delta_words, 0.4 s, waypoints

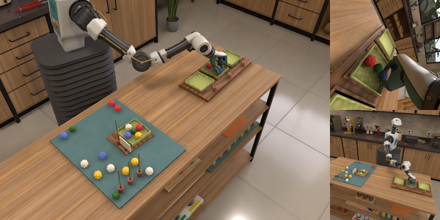R 298 1053 1361, 32 91 -28, 66 0 75, 13, tips 15 27 124, 15 66 125, 6 45 64, -11 42 57, -22 41 52. Base. Camera 1095, 0 71 71, 100 0 0

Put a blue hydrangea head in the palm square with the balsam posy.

R right 1 up 8 away 1 open 11t500492500i500509500m500499504r500499504l500499503 B500500500
